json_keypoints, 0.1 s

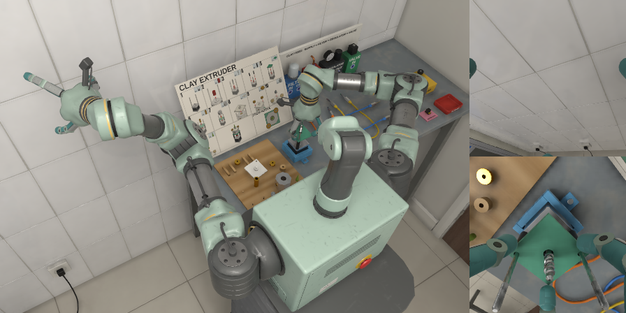R 456 -339 121, 1 0 -100, 22 -98 1, 66, tips 0 -42 147, 36 20 147, -35 20 147. L 571 355 543, 91 24 -35, 25 -97 -2, 142, tips 0 82 147, 71 -41 147, -71 -41 147. Base. Camera -254 419 1236, 52 -35 -78, -54 -84 1
{"right": {"points": [455.2, -338.6, 241.2, 446.9, -297.0, 121.0, 465.4, -381.1, 121.4], "thumb": [0.0, -41.9, 146.8], "index": [36.1, 19.5, 146.5], "middle": [-34.9, 20.0, 146.6]}, "left": {"points": [462.6, 326.0, 584.4, 591.6, 276.5, 541.1, 551.0, 433.5, 544.4], "thumb": [0.0, 82.0, 146.6], "index": [71.1, -41.0, 146.5], "middle": [-71.1, -41.0, 146.5]}, "base": [0.0, 0.0, 0.000]}

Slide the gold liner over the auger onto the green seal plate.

{"right": {"points": [455.6, -339.1, 242.4, 447.1, -297.0, 122.2, 465.9, -382.2, 122.7], "thumb": [0.0, -41.7, 146.5], "index": [36.2, 21.0, 146.3], "middle": [-35.8, 20.6, 146.6]}, "left": {"points": [462.8, 326.2, 584.3, 591.8, 276.7, 540.9, 551.2, 433.6, 544.1]}, "base": [0.0, 0.2, 0.000]}
